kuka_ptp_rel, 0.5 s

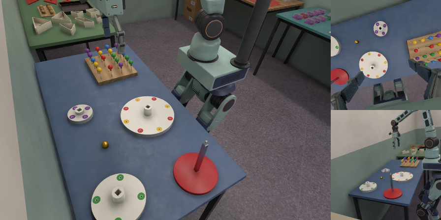R joints 19 7 8 110 -1 63 -11, 424 -84 319, 0 0 -100, 0 -100 0, 138. Torso joints 381. Base. Camera 648 637 701, -40 -59 -70, -86 51 7

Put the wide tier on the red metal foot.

PTP_REL {A1 -5.54, A2 4.78, A3 2.59, A4 6.85, A5 -1.98, A6 -4.30, A7 9.40}
GRIP(104.6)
SET_base({forward 0.4, left 0.1, turn_left 0.00})
